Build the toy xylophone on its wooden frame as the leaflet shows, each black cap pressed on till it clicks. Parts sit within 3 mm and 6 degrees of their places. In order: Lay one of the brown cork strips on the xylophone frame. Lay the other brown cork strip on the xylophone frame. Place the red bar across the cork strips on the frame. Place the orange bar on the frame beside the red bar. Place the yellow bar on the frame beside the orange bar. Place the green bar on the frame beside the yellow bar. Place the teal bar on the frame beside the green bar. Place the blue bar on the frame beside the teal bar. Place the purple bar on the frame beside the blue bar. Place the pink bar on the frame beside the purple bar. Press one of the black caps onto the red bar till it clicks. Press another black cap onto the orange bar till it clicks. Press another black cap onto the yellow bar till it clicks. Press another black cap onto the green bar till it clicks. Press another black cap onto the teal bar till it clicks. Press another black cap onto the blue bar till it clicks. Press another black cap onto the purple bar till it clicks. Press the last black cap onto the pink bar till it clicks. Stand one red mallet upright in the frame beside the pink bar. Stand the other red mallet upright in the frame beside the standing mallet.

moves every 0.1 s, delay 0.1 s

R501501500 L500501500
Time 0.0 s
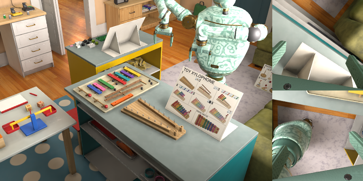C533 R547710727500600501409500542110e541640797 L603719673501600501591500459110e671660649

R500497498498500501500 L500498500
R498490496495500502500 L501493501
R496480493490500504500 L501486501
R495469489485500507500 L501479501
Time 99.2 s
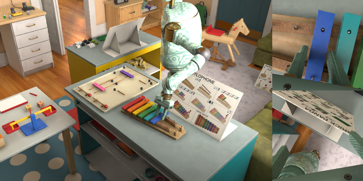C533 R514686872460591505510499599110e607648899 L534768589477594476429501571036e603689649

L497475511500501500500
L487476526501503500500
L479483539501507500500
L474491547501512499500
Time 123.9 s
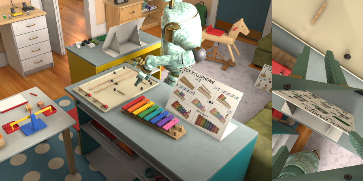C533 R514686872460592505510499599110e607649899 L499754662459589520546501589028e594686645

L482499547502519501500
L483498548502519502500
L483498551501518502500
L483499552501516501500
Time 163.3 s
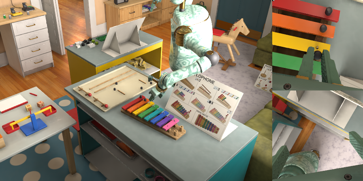C533 R531686856460592505511499599110e625647881 L523756619465587536571500571014e611684628

hold
hold
L499503505
L497506507
L495508509
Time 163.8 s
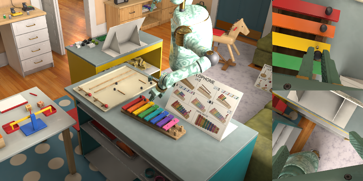C533 R531686856460591505511499599110e625647881 L523756619465587535571500571014e610684628

L495509509
L497509508
L499508506500500499500
L501507504
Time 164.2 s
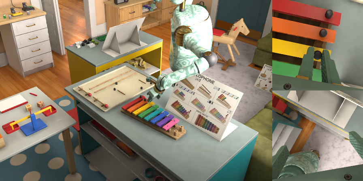C533 R531686856460591505511499599110e625647881 L520760622465587535571500570014e608685627

L502507503
L502507502
L502508503
L502508503
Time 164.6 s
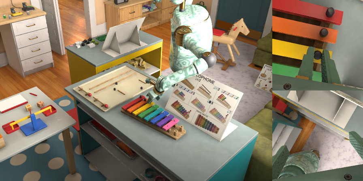C533 R531686856460591505511499599110e625647881 L520763622466587535571499570014e606685626

L502507502
L502507502
L502508502
L502504502
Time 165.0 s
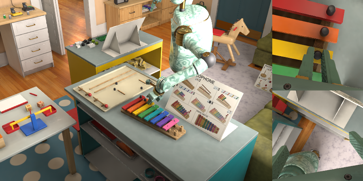C533 R531686856460591505511499599110e625647881 L520765622465587536571500570014e606686626

L502501502
L502500502
hold
hold
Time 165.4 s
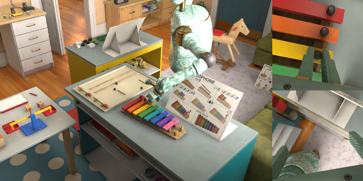C533 R531686856460592505511499599110e625647881 L520765622466587536571499570014e606685626

hold
L502500502500500500512
hold
hold
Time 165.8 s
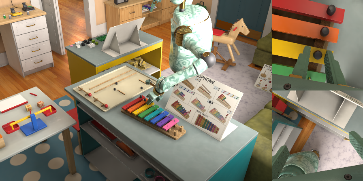C533 R531686856460591505511499599110e625647881 L520765622466587536571499570026e606685626

hold
L501498504
L500488505
L497479508
L487480522e481503494
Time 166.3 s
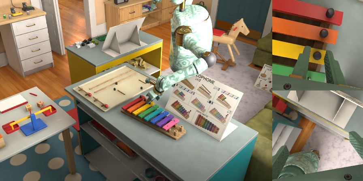C533 R531686856460591505511499599110e625647881 L519761622466587535571500570026e606685626

L476486537500501500500
L469492546500502500500
L468497547500503500500
L468499547500503501500
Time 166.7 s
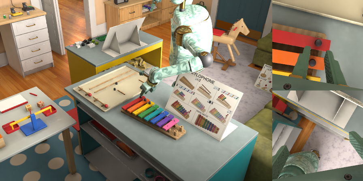C533 R531686856460591505511499599110e625647881 L511756635466587536572500569026e601684625

L469501548500503501500
L469502548501503500500
L469502548501503500500
L469501548500503500500
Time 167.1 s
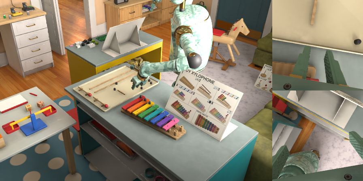C533 R531686856460591505511499599110e625647881 L495757656468587538575499566026e585684622

L469501548500503500500
L469501547500503500500
L468502547500503501500
L469503547500503501500e446501517
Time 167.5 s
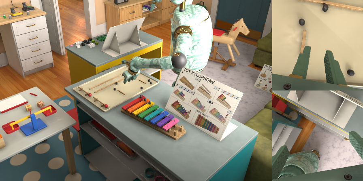C533 R531686856460591505511499599110e625647881 L481757675470587539578499562026e564685624

L470505547e447500521
L470509545500502500500
L473514541500502500500
L482518530
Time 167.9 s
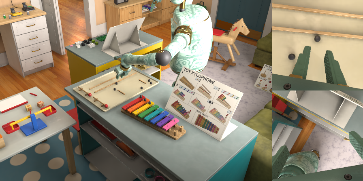C533 R531686856460591505511499599110e625647881 L467760694471587540580499559026e542685632

L491518518
L499512508
L502505503
hold
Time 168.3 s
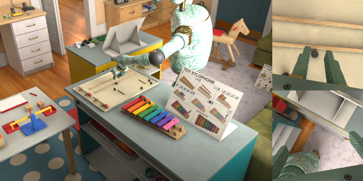C533 R531686856460591505511499599110e625647881 L463766700471587541581499559026e532688639

hold
L503500502
hold
L503500501
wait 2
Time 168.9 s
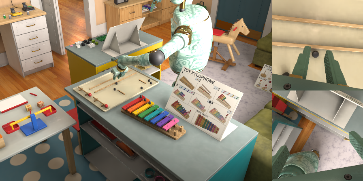C533 R531686856460591505511499599110e625647881 L462766700471586541581500559026e532688639

hold
L502506503
L502513504
L503519504499501499500
L503520503
